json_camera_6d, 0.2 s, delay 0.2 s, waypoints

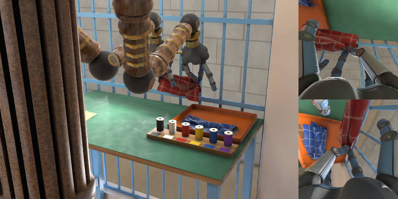R 229 -103 1609, 21 77 61, 84 -46 29, 0, tips 0 -10 182, 115 0 177, 0 7 183, -115 0 177. L 71 -133 1697, 21 76 61, -91 38 -16, 0, tips 0 8 181, 116 0 177, 1 -11 181, -115 0 177. Base. Camera 618, -2 -94 -33
{"right": {"position": [0.229, -0.103, 1.609], "rotation": [-0.501, -0.447, 0.741, 0.839, -0.460, 0.290], "gripper": 0.000, "thumb": [0.000, -0.010, 0.182], "index": [0.115, 0.000, 0.177], "middle": [0.000, 0.007, 0.183], "ring": [-0.115, 0.000, 0.177]}, "left": {"position": [0.071, -0.133, 1.697], "rotation": [0.354, 0.522, -0.776, -0.911, 0.381, -0.158], "gripper": 0.000, "thumb": [0.000, 0.008, 0.181], "index": [0.116, 0.000, 0.177], "middle": [0.001, -0.011, 0.181], "ring": [-0.115, 0.000, 0.177]}, "base": [0.000, 0.000, 0.000]}

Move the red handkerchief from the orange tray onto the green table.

{"right": {"position": [0.175, -0.115, 1.644], "rotation": [-0.494, -0.443, 0.748, 0.847, -0.441, 0.297], "gripper": 0.000, "thumb": [0.000, 0.022, 0.159], "index": [0.116, 0.000, 0.177], "middle": [0.000, -0.038, 0.149], "ring": [-0.115, 0.000, 0.177]}, "left": {"position": [0.018, -0.144, 1.733], "rotation": [0.377, 0.519, -0.767, -0.903, 0.388, -0.182], "gripper": 0.000, "thumb": [0.000, -0.023, 0.160], "index": [0.116, 0.000, 0.177], "middle": [0.000, 0.031, 0.150], "ring": [-0.116, 0.000, 0.177]}, "base": [0.000, 0.000, 0.000]}
